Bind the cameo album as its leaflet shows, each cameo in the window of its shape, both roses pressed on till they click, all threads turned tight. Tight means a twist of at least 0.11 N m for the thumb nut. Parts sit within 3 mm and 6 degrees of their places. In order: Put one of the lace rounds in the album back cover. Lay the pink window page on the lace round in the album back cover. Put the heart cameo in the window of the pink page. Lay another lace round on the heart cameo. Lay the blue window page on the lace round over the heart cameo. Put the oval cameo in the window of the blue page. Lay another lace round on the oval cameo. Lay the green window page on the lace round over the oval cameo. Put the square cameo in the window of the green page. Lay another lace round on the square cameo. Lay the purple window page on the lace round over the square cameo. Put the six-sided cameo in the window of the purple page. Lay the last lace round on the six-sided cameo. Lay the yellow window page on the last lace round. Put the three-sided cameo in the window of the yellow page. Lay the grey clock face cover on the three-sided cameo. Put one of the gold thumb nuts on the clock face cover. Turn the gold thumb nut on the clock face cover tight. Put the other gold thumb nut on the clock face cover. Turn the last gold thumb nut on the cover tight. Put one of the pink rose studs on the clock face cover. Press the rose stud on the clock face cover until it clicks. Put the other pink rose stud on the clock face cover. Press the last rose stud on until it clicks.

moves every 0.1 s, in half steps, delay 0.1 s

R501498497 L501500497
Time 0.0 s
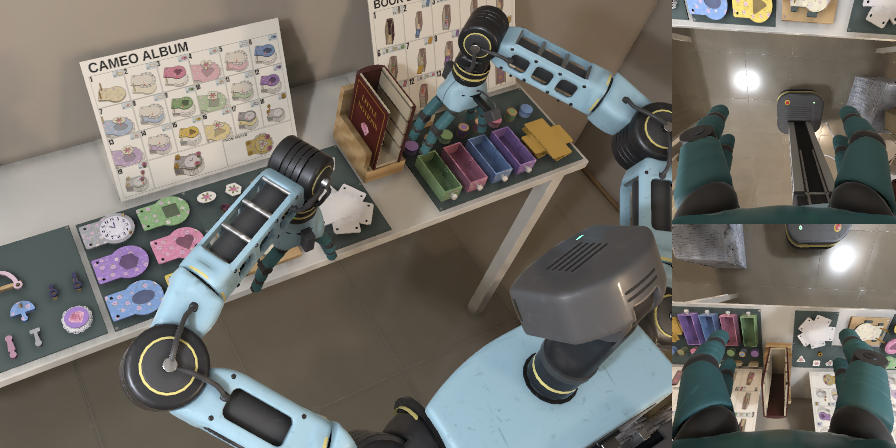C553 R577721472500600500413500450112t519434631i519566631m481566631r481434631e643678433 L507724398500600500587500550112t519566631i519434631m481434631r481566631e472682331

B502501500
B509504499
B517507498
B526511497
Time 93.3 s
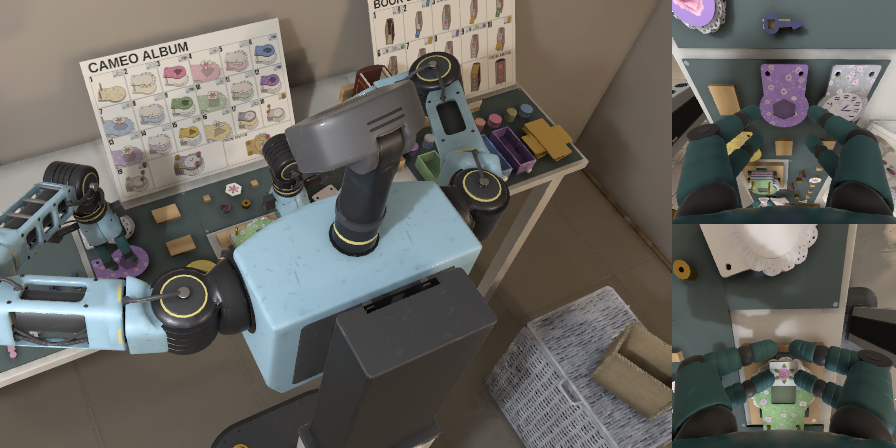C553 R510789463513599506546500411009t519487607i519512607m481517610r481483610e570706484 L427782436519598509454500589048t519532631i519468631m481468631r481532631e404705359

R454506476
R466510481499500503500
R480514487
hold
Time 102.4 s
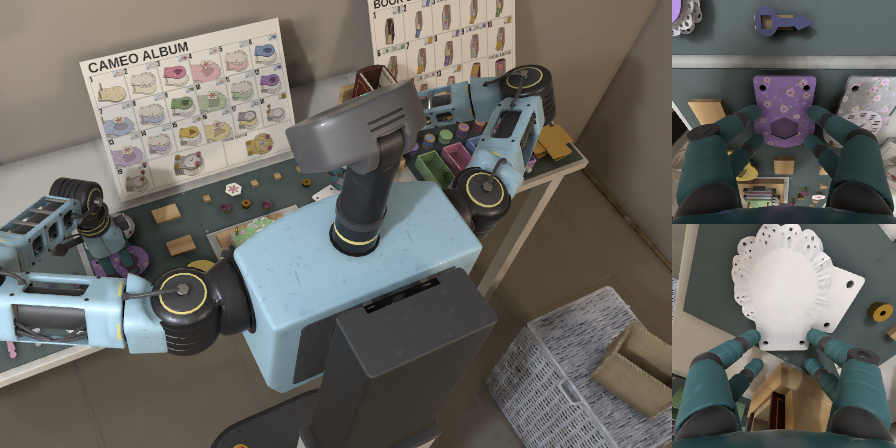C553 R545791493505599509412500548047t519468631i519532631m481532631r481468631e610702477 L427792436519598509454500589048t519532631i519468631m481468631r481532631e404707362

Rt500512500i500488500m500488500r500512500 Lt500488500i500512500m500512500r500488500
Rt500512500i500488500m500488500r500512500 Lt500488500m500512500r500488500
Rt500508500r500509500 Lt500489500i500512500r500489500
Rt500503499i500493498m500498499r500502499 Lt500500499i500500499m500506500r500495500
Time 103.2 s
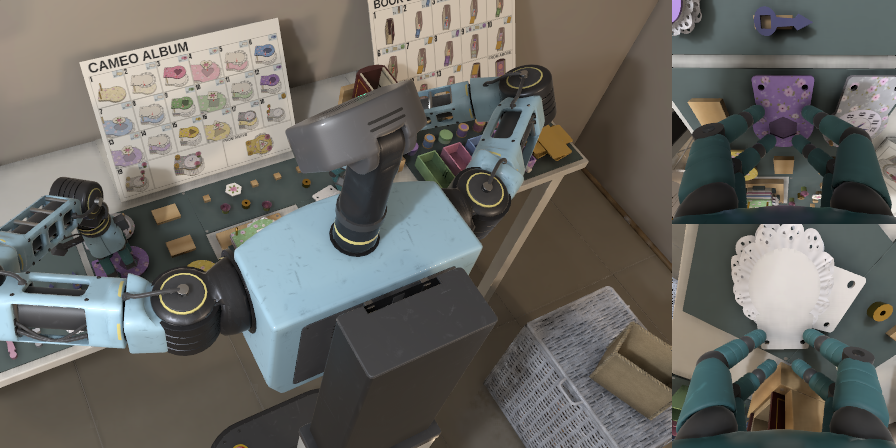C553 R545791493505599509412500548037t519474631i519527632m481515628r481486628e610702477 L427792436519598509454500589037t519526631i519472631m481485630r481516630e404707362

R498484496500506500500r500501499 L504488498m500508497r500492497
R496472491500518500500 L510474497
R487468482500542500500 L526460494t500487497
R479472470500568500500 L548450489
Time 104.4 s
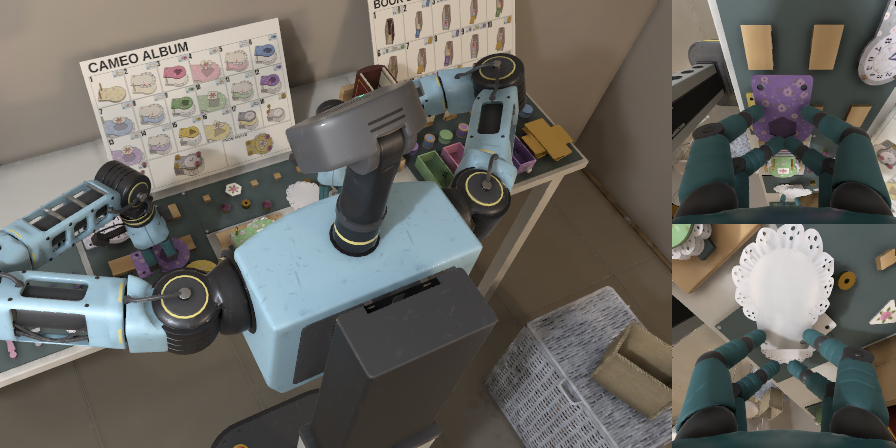C553 R531784477512599498518500598037t519474631i519527632m481511627r481488627e597701482 L449775432518598510455499589037t519525631i519471632m481493627r481507627e404704361

R440488447497618499500
R438490448498618501500e453504508
R437490449498618501500
R436490452497620499500
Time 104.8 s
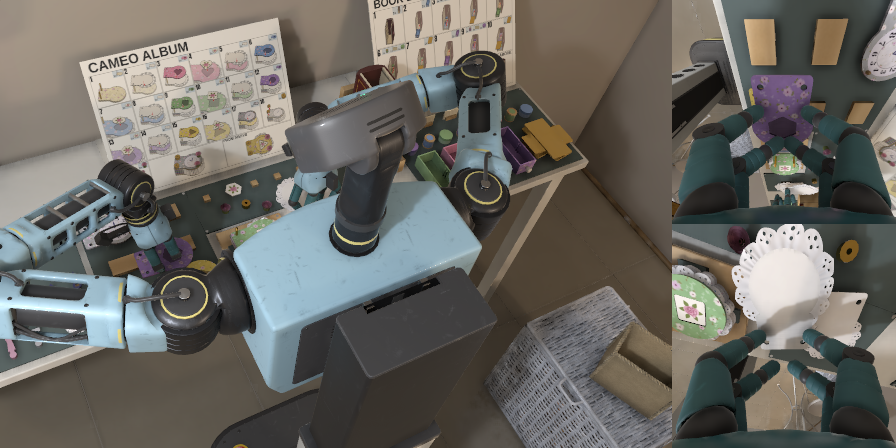C553 R521782468508599490575500566037t519474631i519527632m481511627r481488627e589703484 L450775432518598510455500589037t519525631i519471632m481493627r481507627e404704361

R435490454497620499500
R435490459498618501500
R434490461498618501500e453500501
R433490464498618501500
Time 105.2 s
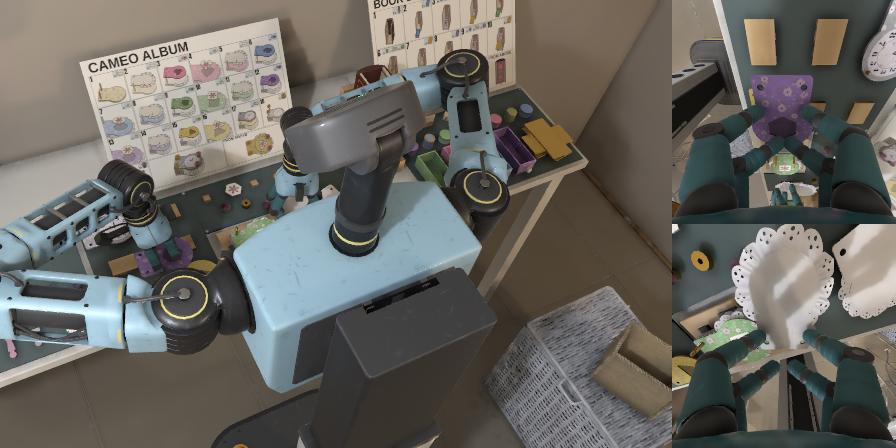C553 R510780461501599486600500504037t519474631i519527632m481511627r481488627e581703485 L450775432518598510455500589037t519525631i519471632m481493627r481507627e404704361

R434488466498618501500
R436488469499616503500
R442490473499608503500
R451492478499596503500
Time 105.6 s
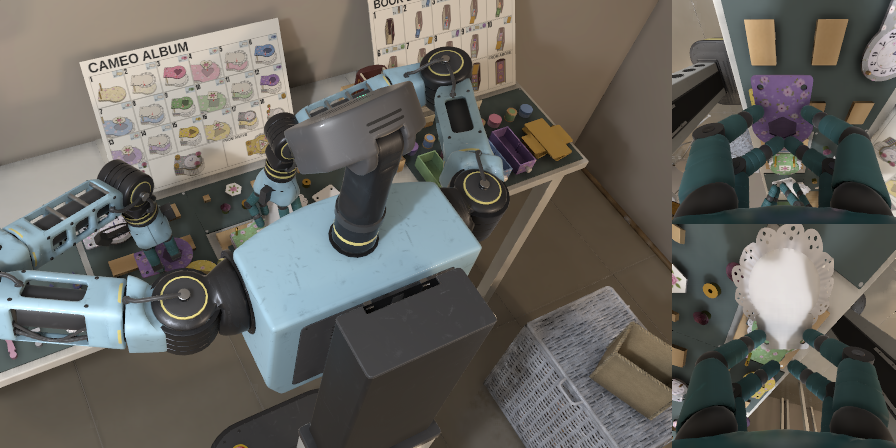C553 R498779456491599488581500441037t519474631i519527632m481511627r481488627e574703485 L450775432519598510455500589037t519525631i519471632m481493627r481507627e404704361

R462494483499576503500
R474494488499556503500
R487496493498532501500
hold
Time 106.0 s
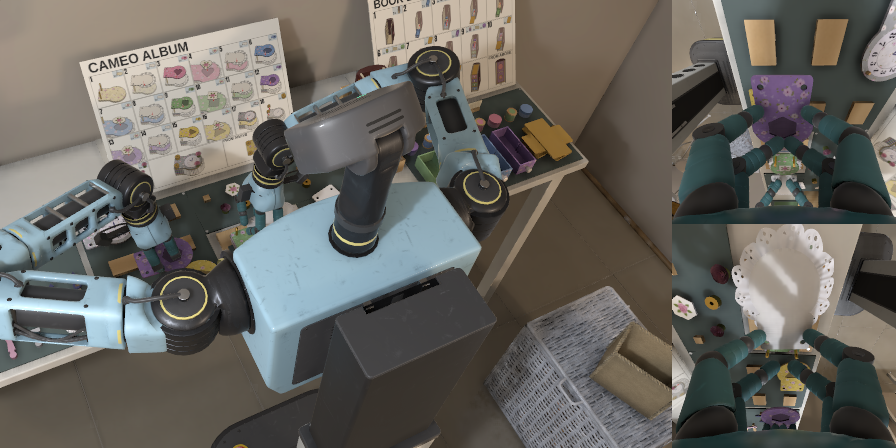C553 R491778453486599493549500413037t519474631i519527632m481511627r481488627e568703484 L450775432519598510455500589037t519525631i519471632m481493627r481507627e404704361

hold
R502500499
R502500499501500502500
hold
hold
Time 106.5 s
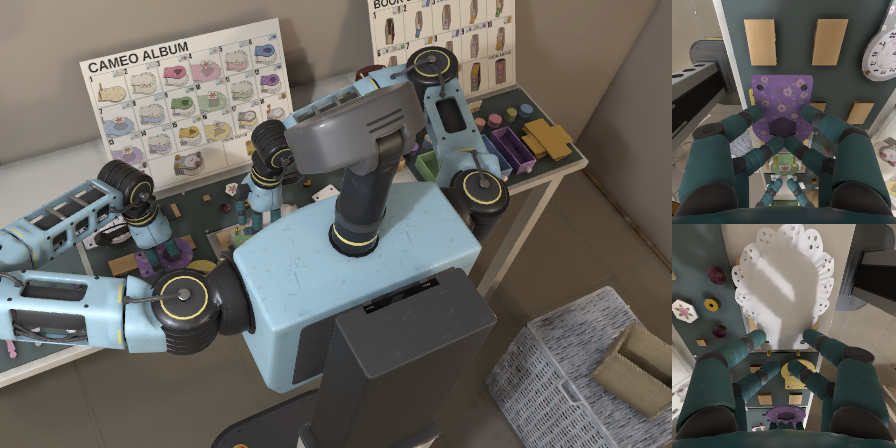C553 R491778453486599493546500411037t519474631i519527632m481511627r481488627e567703484 L450775432519598510455500589037t519525631i519471632m481493627r481507627e404704361

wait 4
R496500496
R487500491497500499500
R473500487498500501500
R467502483496500502500
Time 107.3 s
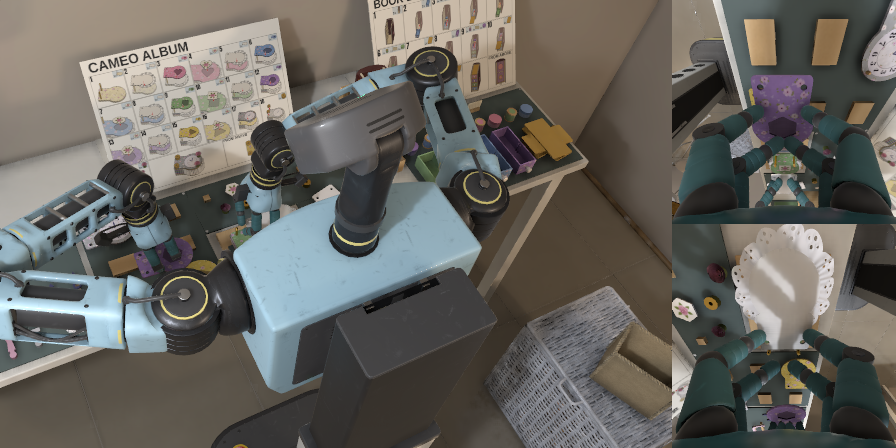C553 R490778453486599493546500411037t519474631i519527632m481511627r481488627e566703484 L450775432519598510455500589037t519525631i519471632m481493627r481507627e404704361

R470504484499500503500
R479508488499500503500e475504495
R488512495e485504496
R496512497e492500497
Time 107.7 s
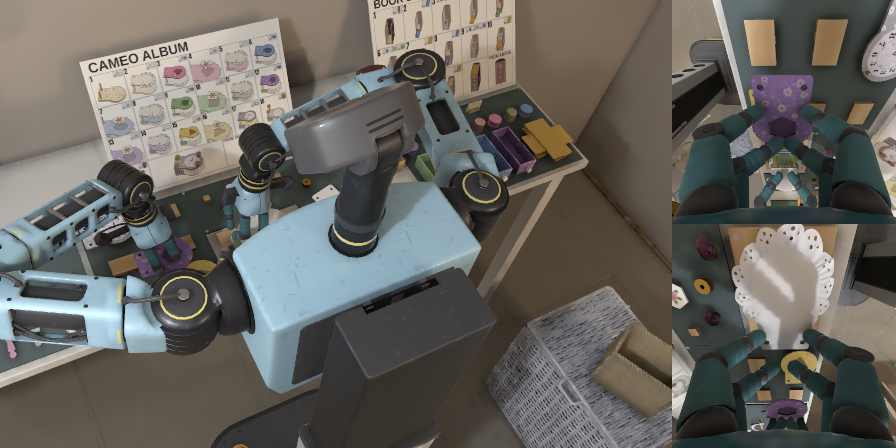C553 R485779450485599491546499411037t519474631i519527632m481511627r481488627e561704483 L450775432519598510455500589037t519525631i519471632m481493627r481507627e404704361

R502510499e497504499
hold
hold
hold
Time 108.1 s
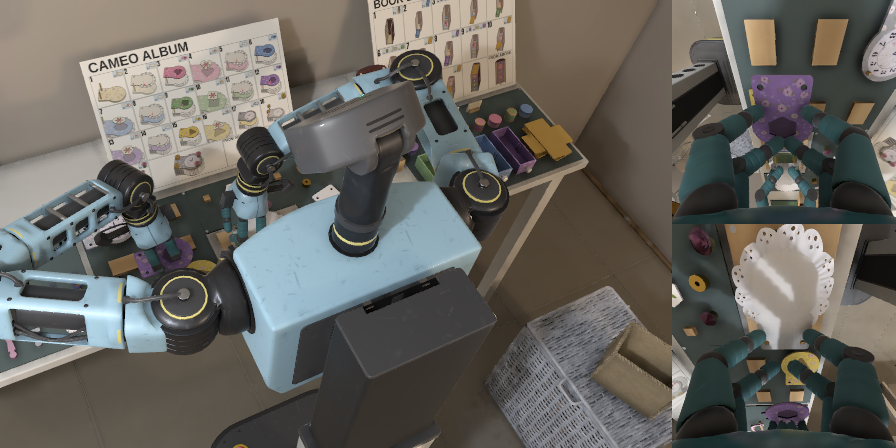C553 R484781450485598491546499411037t519474631i519527632m481511627r481488627e560705483 L450775432519598510455500589037t519525631i519471632m481493627r481507627e404704361

hold
R502504499
R502510499
R502518499
R504524498
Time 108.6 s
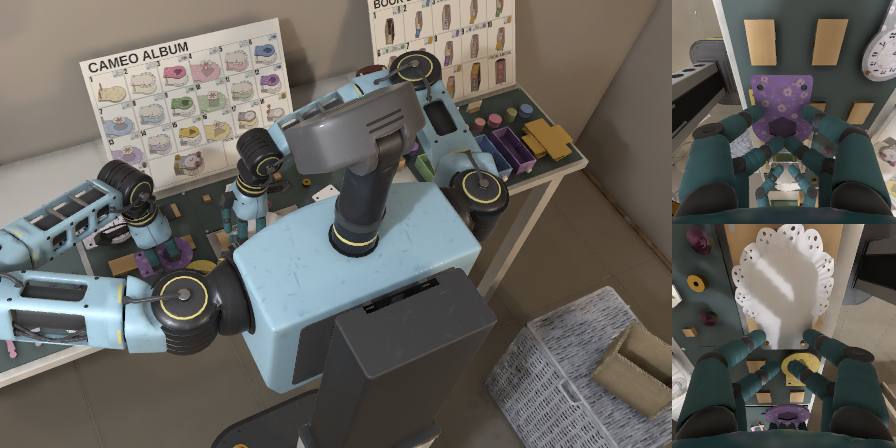C553 R484782450485598491546499411037t519474631i519527632m481511627r481488627e560705483 L450775432519598510455500589037t519525631i519471632m481493627r481507627e404704361

R504522498
R504518498
hold
hold
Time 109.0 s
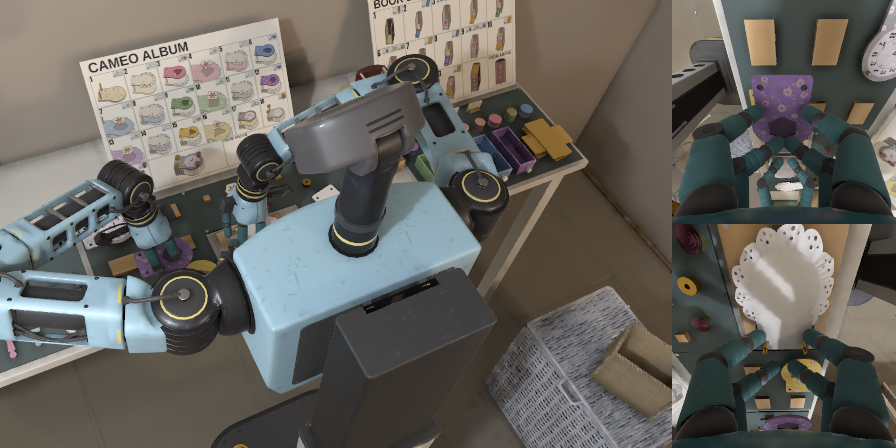C553 R484785450485598491546499411037t519474631i519527632m481511627r481488627e560707482 L450775432519598510455500589037t519525631i519471632m481493627r481507627e404704361

hold
R502500499
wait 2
Rt500508499i500486497m500503502r500497502
Rt500497502i500499501m500516506r500485506
Rt500478504i500514503m500530507r500471507
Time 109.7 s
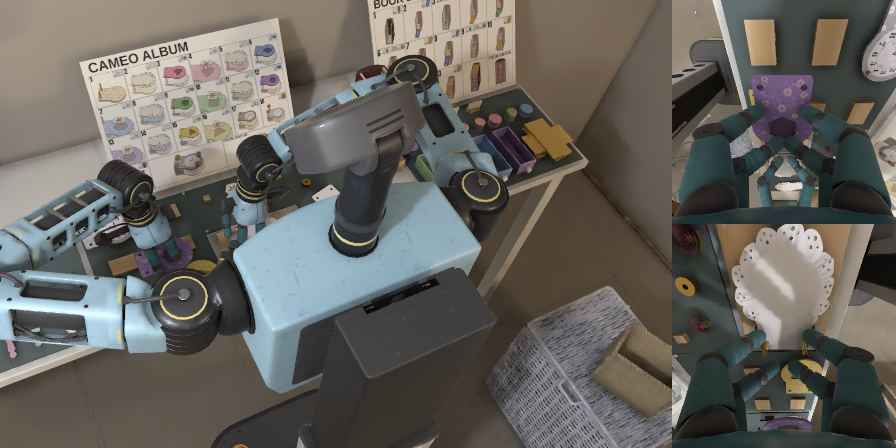C553 R484786450485598491546499411037t519474631i519527632m481513628r481486628e560707482 L450775432519598510455500589037t519525631i519471632m481493627r481507627e404704361

Rt500465501i500533501m500545503r500456503
Ri500537498m500541499r500459499
Rt500482497
Rt500491497
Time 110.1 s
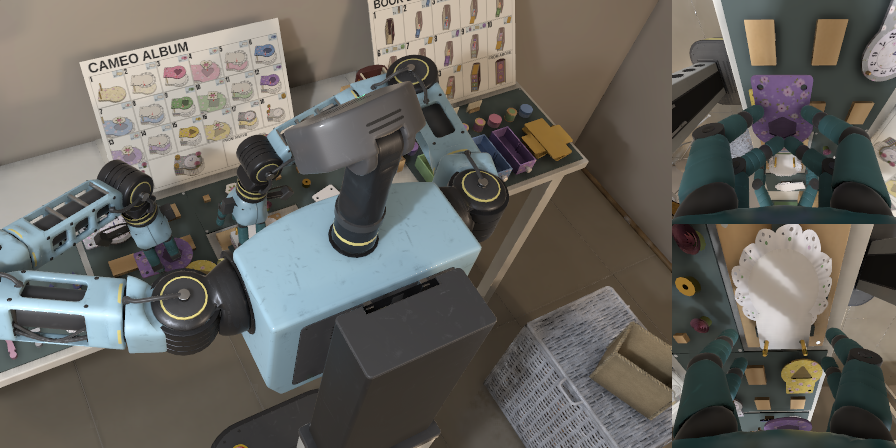C553 R484786450485598491546499411100t519441633i519557633m481557634r481443633e560707482 L450775432519598510455500589037t519525631i519471632m481493627r481507627e404704361

Rm500505498
hold
R504490498t500511500i500488500m500489499r500511499 L510500502e501492511
R503474501t500513500i500488500 L520500508
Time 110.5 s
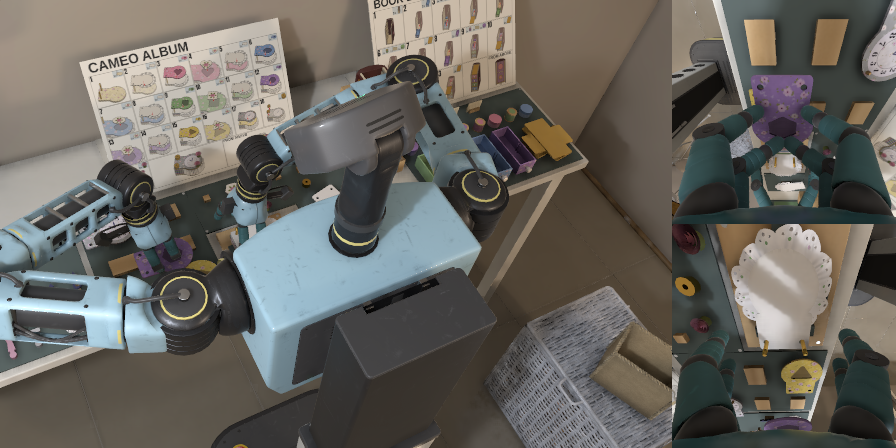C553 R484786450485598491546499411112t519435631i519565631m481565631r481435632e560707482 L450775432519598510455500589037t519525631i519471632m481493627r481507627e404704361

R505456515504500498500t500512500i500489500m500489500r500510500 L538498519
R510442542505500493500t500511500i500490500m500489500r500511500 L559498529
R517446574507500487500t500512495i500489498m500488498r500511499 L580498539
R524464606509500482500t500511490i500489494m500489494r500511496 L595498547
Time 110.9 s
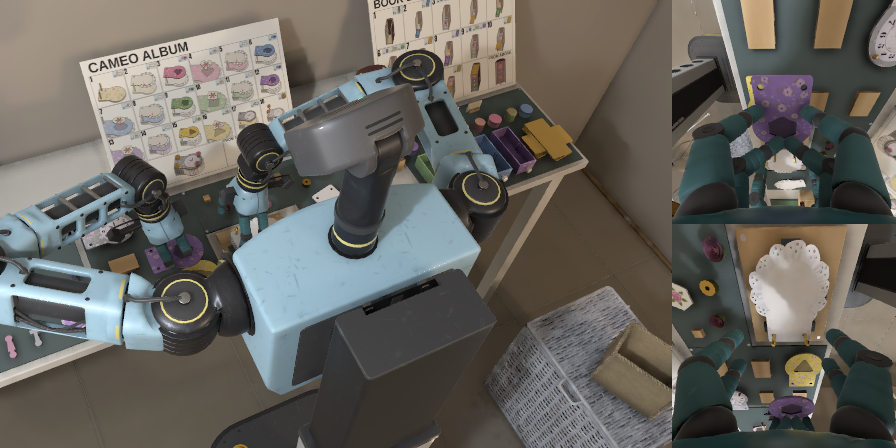C553 R485779454487599493546500411082t519452631i519550631m481550631r481449632e561704483 L457775435518598509455500589037t519525631i519471632m481493627r481507627e404702367

R527482627511500477500t500517482i500488487m500487487r500511488 L605498553
R530492637513500476500t500514485i500484483m500484483r500517482e497484499 L610500555
R529502640514500475500t500511489i500486485m500486485r500514484 L613498556
R530514637514500475500t500504496i500490489m500490489r500511488 L613498553
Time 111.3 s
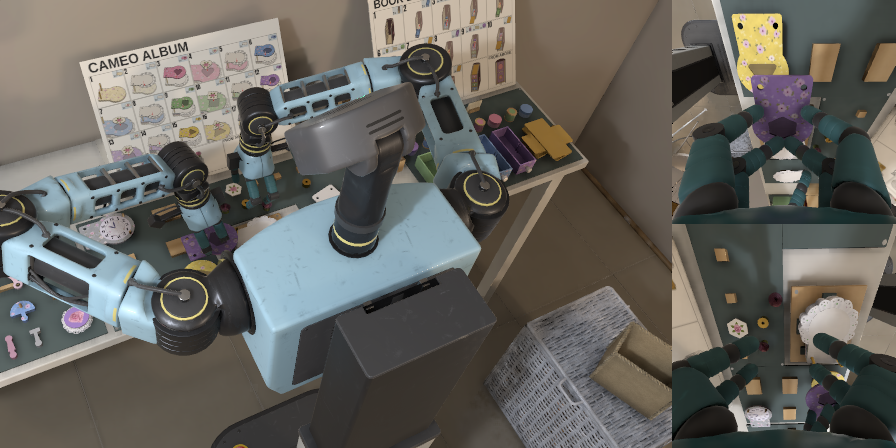C553 R489775474499600499546499411045t519471613i519533618m481532618r481467619e563701483 L473775444518598509455500589037t519525631i519471632m481493627r481507627e409701386

R527534621513500478500t500502498i500496496m500497496r500504496 L608498551
R520556595512500483500i500498497m500498497r500502497 L597500546502498499500
R515568562508500489500t500501499i500498499m500498499r500502499 L579500537
R507564532t500503498i500495498m500495498r500505498 L558498527
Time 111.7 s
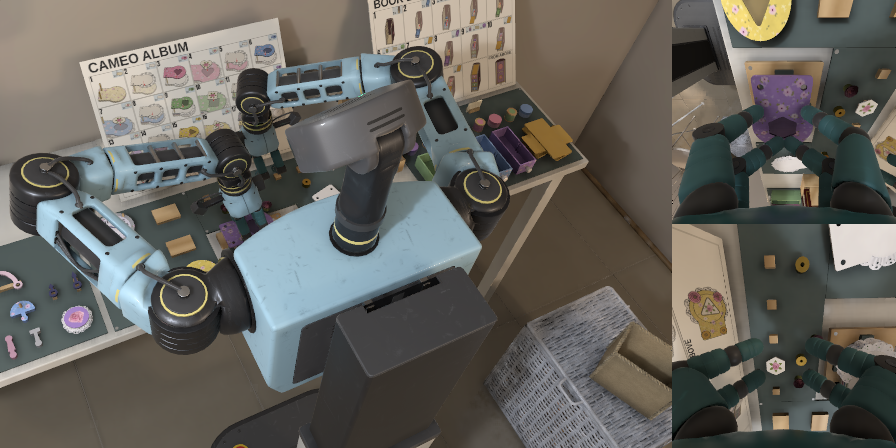C553 R493781494511599504545499411036t519474610i519526611m481526611r481474611e560703482 L490775453518598509455500589037t519525631i519471632m481493627r481507627e418702404

R504548512t500501499i500499499m500499499r500501499 L538498517
Rt500499500m500501500 L520498508
R502510499i500502500
hold
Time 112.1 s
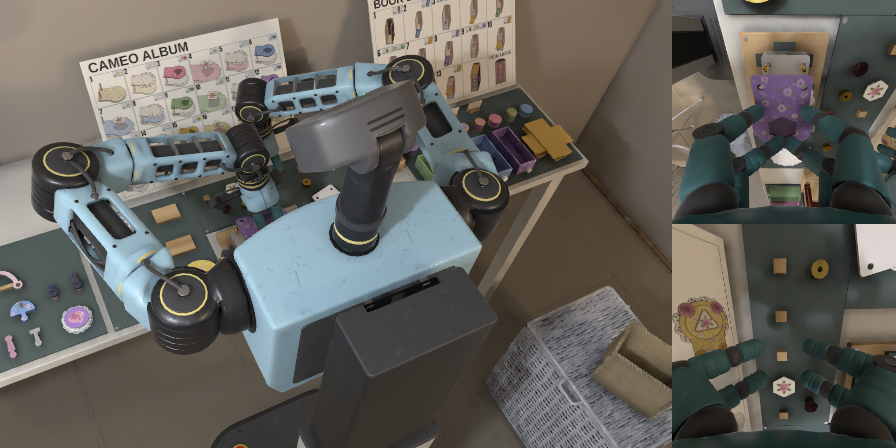C553 R494789497512599506545499411033t519475609i519524610m481524610r481475610e558707482 L496775456518598509454500589037t519525631i519471632m481493627r481507627e424703410

hold
R501500497
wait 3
L499500498
R501500497
hold
hold
L501498497
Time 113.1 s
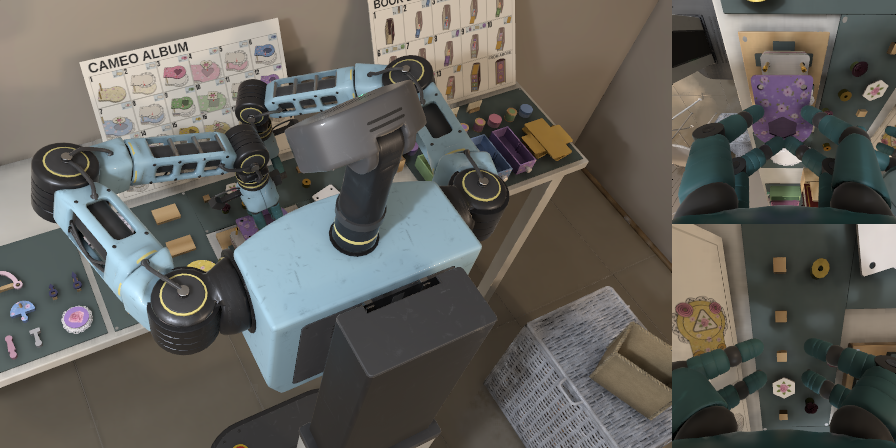C553 R494789497512599506545500411034t519475610i519525610m481525610r481475610e558707482 L496775456518598510454500589037t519525631i519471632m481493627r481507627e424703410

R501498497
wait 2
L494506496
L488514495497502499500
L486520494
L488522495
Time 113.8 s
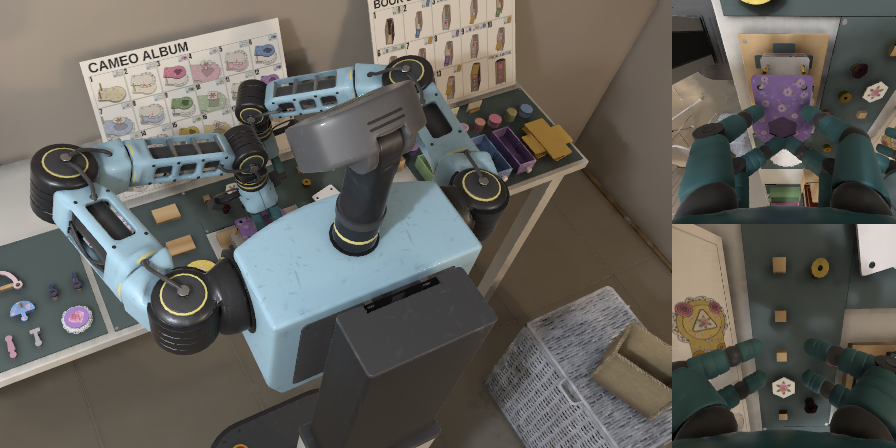C553 R494789497512599506545500411034t519475610i519525610m481525610r481475610e558707482 L495776456518598509455500589037t519525631i519471632m481493627r481507627e423703410

L494520496500502500500
L498518496
hold
hold
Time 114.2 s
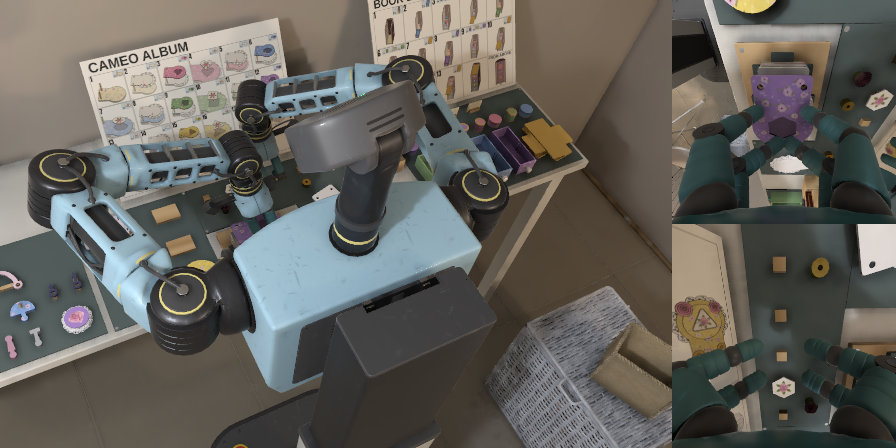C553 R494789497512599506545500411034t519475610i519525610m481525610r481475610e558707482 L494779455519598508456501590037t519525631i519471632m481493627r481507627e423705409

hold
hold
L502504499
L502508499
L501516497
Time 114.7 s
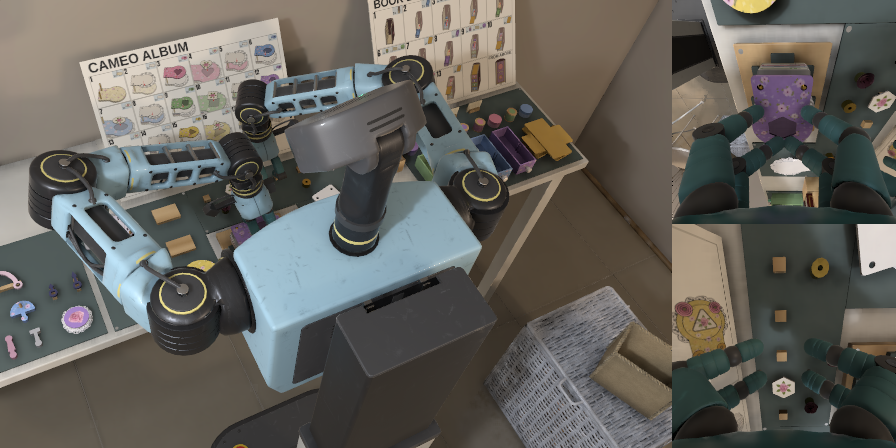C553 R494789497512599506545500411034t519475610i519525610m481525610r481475610e558707482 L494781455519598508456501590037t519525631i519471632m481493627r481507627e423705409

L501520497e504504504
L501520497
L501516497
L499508498
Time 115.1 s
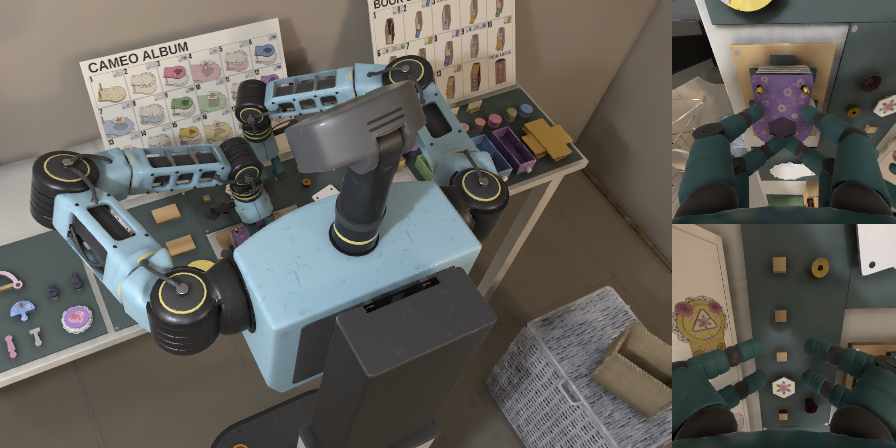C553 R494789497512599506545500411034t519475610i519525610m481525610r481475610e558707482 L494784455519598508456501590037t519525631i519471632m481493627r481507627e423706410

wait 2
Li500519495m500501500
L502500499503500501500t500492498i500514497m500495502r500505502
Lt500501500i500504499m500484504r500516504
R499500498 Lt500506500i500497500m500476504r500523504
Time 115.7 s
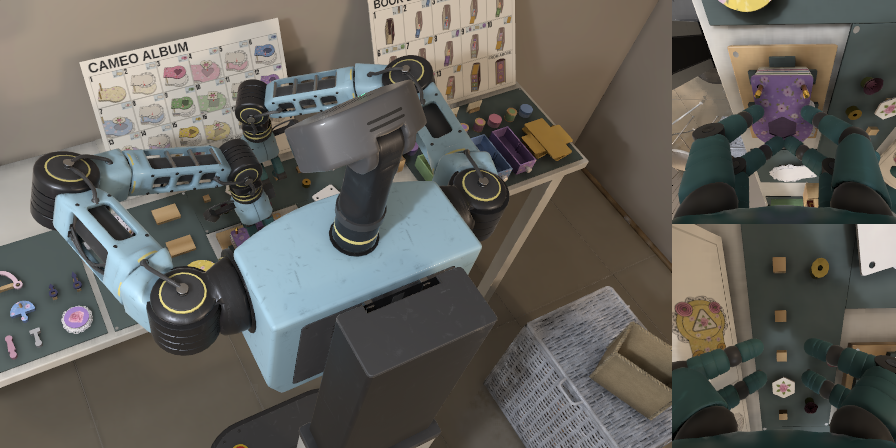C553 R494789497512599506545500411034t519475610i519525610m481525610r481475610e558707482 L494785455519598508456501590037t519525631i519471632m481493627r481508627e423707410

R487500493 L501498497t500507500i500496500m500479503r500520503
R475504486 L501496497t500506500i500495500m500487501r500512501
R459506476 L499482498i500497500
R447508470 L495468494t500501500i500499500
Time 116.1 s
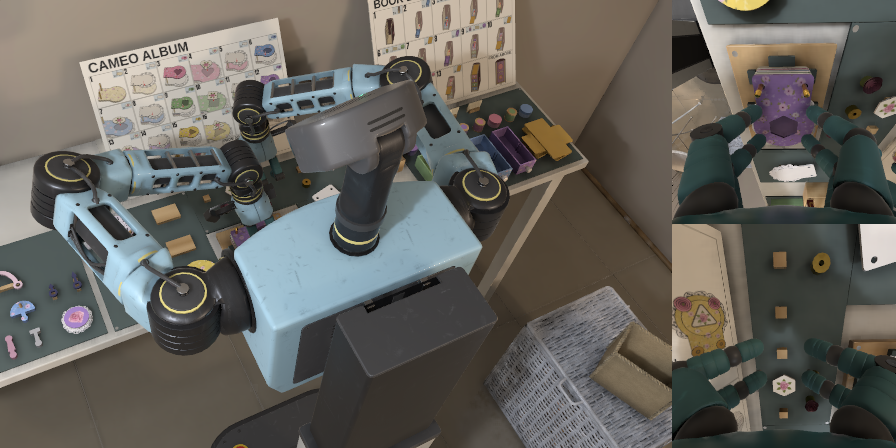C553 R492789496512599506545500411034t519475610i519525610m481525610r481475610e556708481 L494784455519598509456500590046t519531631i519469632m481470631r481530631e423706410

R450506471 L479454479
R459506476 L456450461500498500500
R474504484 L429462439
L411480424
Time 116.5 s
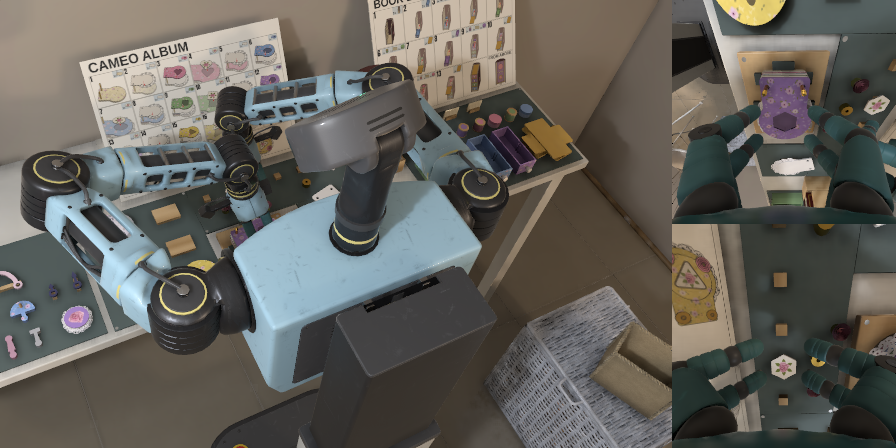C553 R484791492513599506545499411034t519475610i519525610m481525610r481475610e548710478 L491778453519598510455500590048t519532631i519468631m481468631r481531631e420703406

L399494414
L398500412498498501500e439496365
L405508418
L420518428
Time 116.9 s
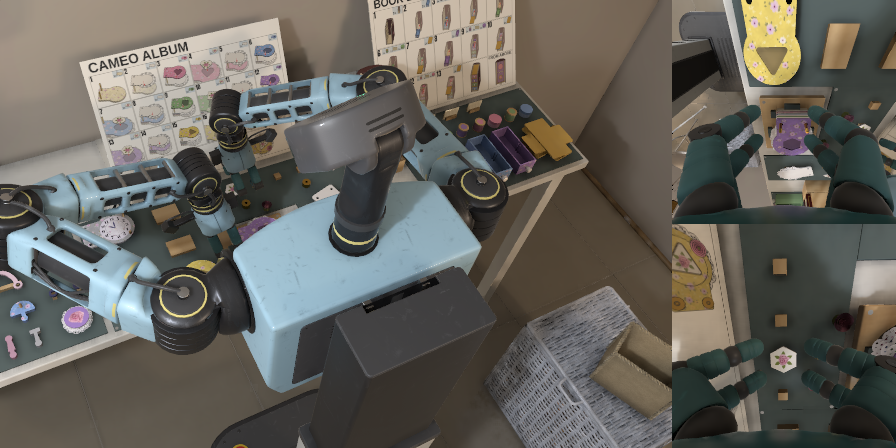C553 R482791491512599506545500411034t519475610i519525610m481525610r481475610e547711477 L475776440519598511455499589048t519532631i519468631m481468631r481532631e409702386

L444530450
L470534470
L488528488
L498514496
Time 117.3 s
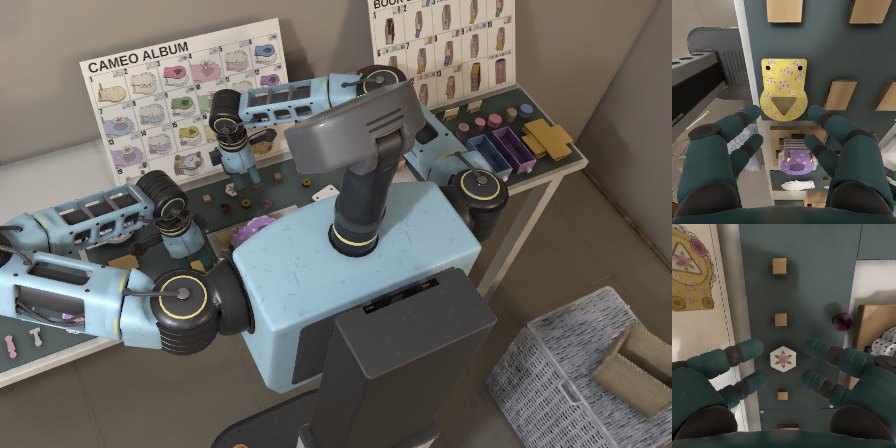C553 R482791491512599506545500411034t519475610i519525610m481525610r481475610e547711477 L464780430519598510454500589048t519532631i519468631m481468631r481532631e405704371

hold
hold
hold
hold
hold
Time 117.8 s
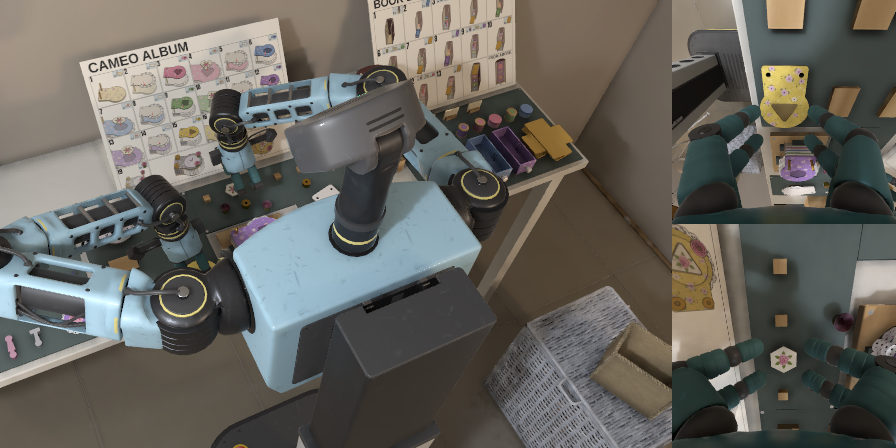C553 R482791491512599506545500411034t519475610i519525610m481525610r481475610e547710477 L463782430518598510454500589048t519532631i519468631m481468631r481532631e405704371

R504498500
R505498502 L504498500
hold
hold
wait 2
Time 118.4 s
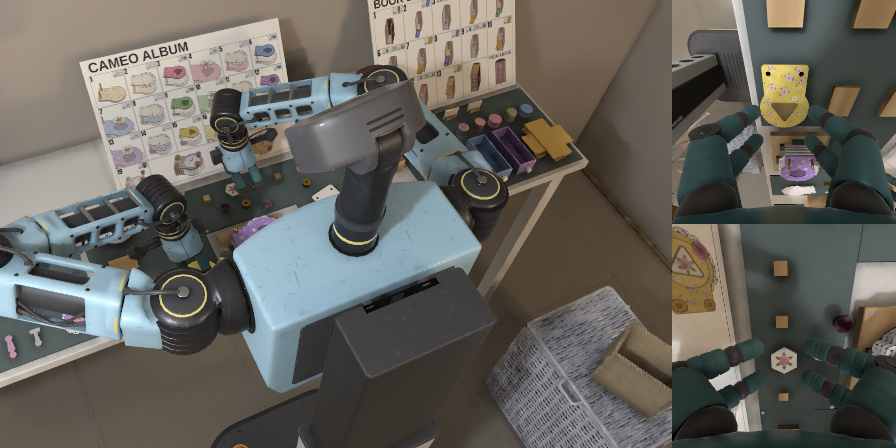C553 R482791491512599506545500411034t519475610i519525610m481525610r481475610e547710477 L464781430518598510454500589048t519532631i519468631m481468631r481532631e405704371

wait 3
R502506499
R502514499502498499500
R504524498
R504530498
R504528498
